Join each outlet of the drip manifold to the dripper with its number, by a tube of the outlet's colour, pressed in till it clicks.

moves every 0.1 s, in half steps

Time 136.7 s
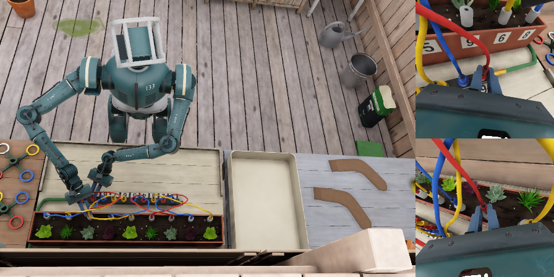C561 R432900355540562432414501450012e362846447 L430921384465562430410499544012e519861432

R500508500 L500508500
R500510500 L500510500
R500514500 L500514500
R500518500 L500518500
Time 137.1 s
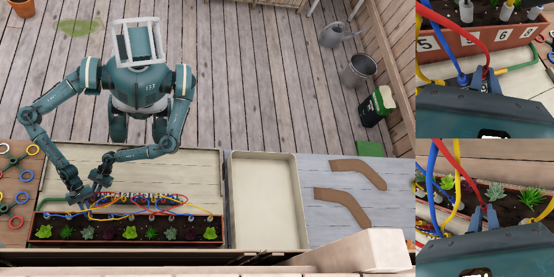C561 R432902355540561432414501450012e363847447 L430923384465562430410499544012e518862433

R500522500 L500522500
R500536500 L500534500
R500546500 L500546500
R499550498 L501550497
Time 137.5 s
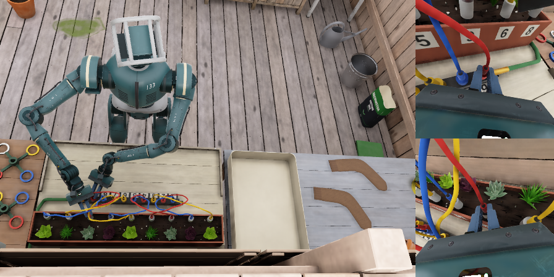C561 R432905355541559430414500450012e363850447 L429926384465560428410500544012e517865435

R499548498 L501548497
R500536500 L502536499
R500524500 L502522499
R500510500 L502510499e500488494
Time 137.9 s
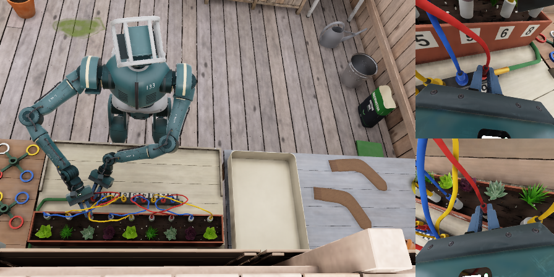C561 R432905355541559431414500450012e363850447 L429926384465560428410500544012e518866435

R498498501 L503498501
R498496501 L501496502
hold
hold
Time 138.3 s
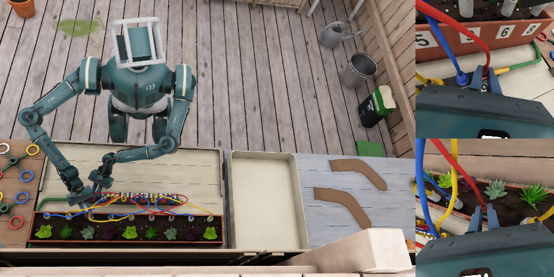C561 R432905355540561432414501450012e363849447 L429926384465562430410499544012e518864434

R500496500500500500515 L503496501500500500515
hold
hold
L500498500
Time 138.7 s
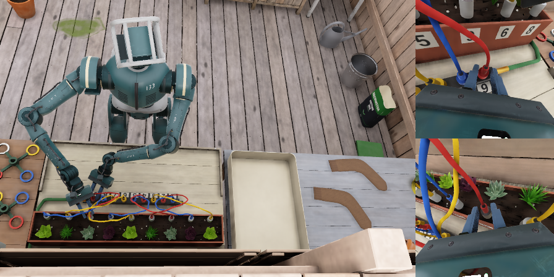C561 R432904355540561432414501450027e363848447 L430925384465562430410499544027e518864434

L499500498
hold
R496494508 L504496507
R489482518 L508486518
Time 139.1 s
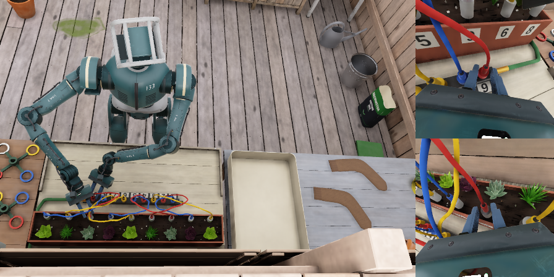C561 R432903356540561432414501450027e363848447 L430925385465562430410499544027e518863434

R484460528e472474524 L515472533
R482436535e469462527 L521462544
R485416539 L527456548499500498500
R494404538 L527456550e532476487
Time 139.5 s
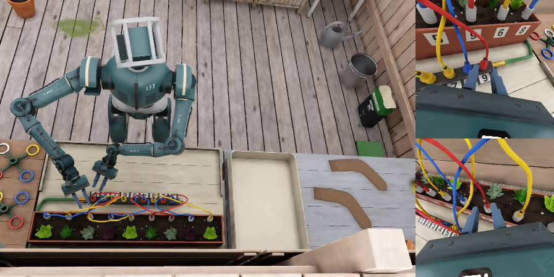C561 R428889364540561432414501450027e356842453 L435916394465562430410500544027e525861431

R498412551501500502500 L529460549502500499500
R498436577 L532462546502500499500
R496468601503498501500 L537466542503500497500
R496494609505498503500 L540470537503500497500
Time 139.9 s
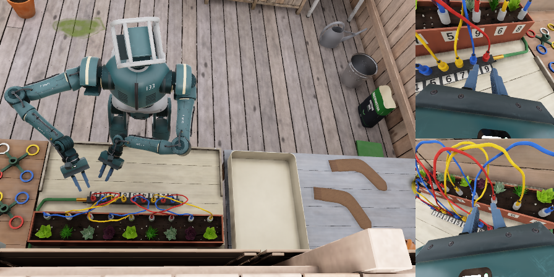C561 R428877378540562432414500450027e349836464 L441909403466563431410500544027e532857429

R496514609508498504500 L555474532507502496500e551476494
R498528602511498507500 L578476531511502494500e575470496
R499534587513496508500 L598478528513504494500e592464503
R501536565516494509500 L608484525515504493500e603464512
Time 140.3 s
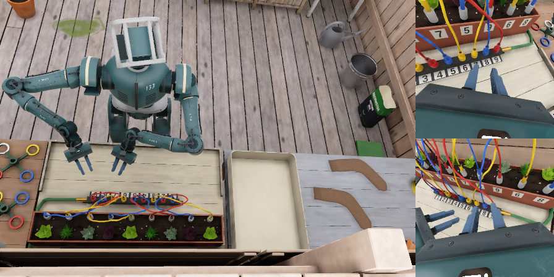C561 R427882401538569438415500448027e344836475 L459903410467570437411500546027e547851429

R499540547516496509500 L612490519514504491500e606462521
R498540537516496509500 L613492517516504490500e608462533
R498538532515496508500 L613492517516504490500e609460544
R500536532513496508500 L611492518513502494500e609460554
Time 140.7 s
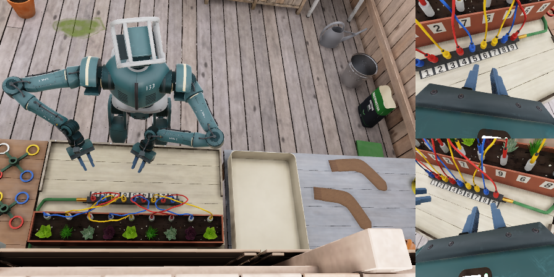C561 R427890409535578448416500445027e344836476 L483901414470578445413500549027e570843436

R499534530511496507500 L607492517511502494500
R499532528508498506500 L598492516509502495500
R499528523 L582494513
R500522519503500501500 L564496508504500499500
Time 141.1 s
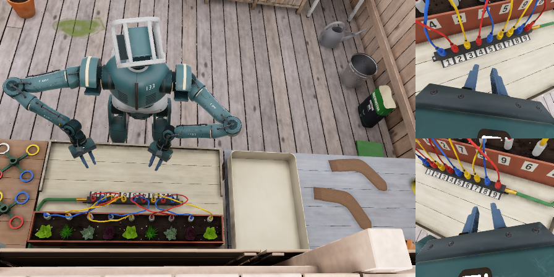C561 R427896414533581452417500444027e344837476 L502899418471581449413500550027e590837451

R500516513 L546496506
R500510506 L528498503
R499506503 L516500503
R499502503 L509500501
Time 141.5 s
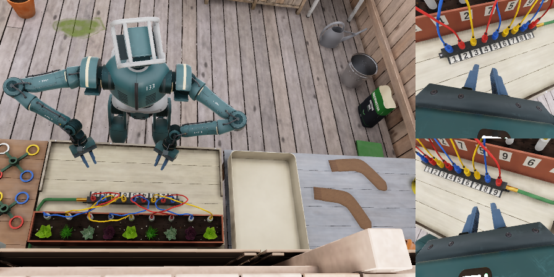C561 R426898416532582452417500444027e344838477 L508899419471582450413500550027e596836458

hold
R500500500501500502500
hold
hold
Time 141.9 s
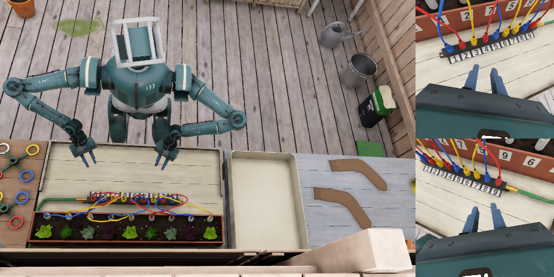C561 R426898416532582453417500444027e344838477 L508899418471582450413500550027e596836458

hold
hold
hold
hold
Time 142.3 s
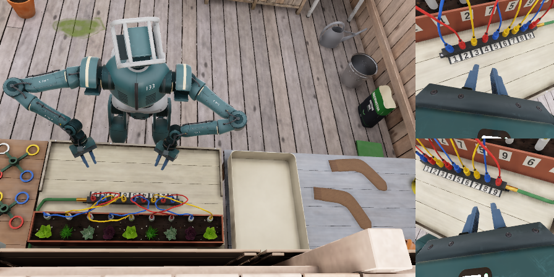C561 R426898416532582452417500444027e344838477 L508899418471582450413500550027e596836458

hold
hold
hold
hold
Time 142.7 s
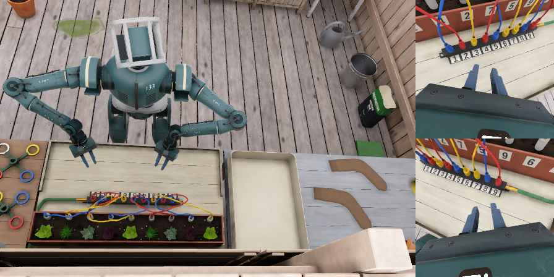C561 R426898416532582452417500444027e344838477 L508899418471582450413500550027e596836458

done
